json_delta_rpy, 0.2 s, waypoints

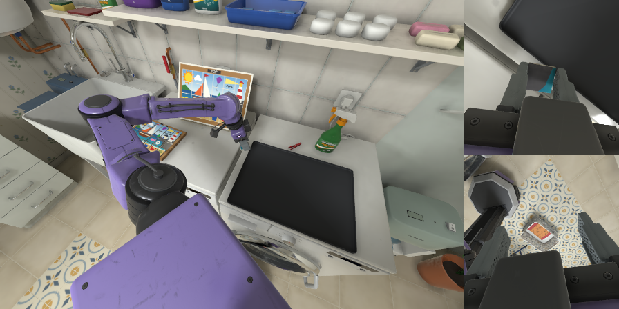R 258 -561 464, 0 0 -100, 0 -100 0, 94. L 434 372 90, 31 -20 -93, -55 -83 -1, 36. Base. Head 50 52. Camera 98 58 608, 39 47 -79, 77 -64 0

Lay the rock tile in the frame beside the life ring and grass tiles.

{"right": {"position": {"x": 0.2, "y": 0.5, "z": 0.2}}, "left": {"position": {"x": -62.8, "y": 65.3, "z": 0.0}, "rotation": {"roll": -0.2, "pitch": 0.2, "yaw": -7.7}, "grip": 0.00}, "head": {"pan": -0.1, "tilt": 0.0}}
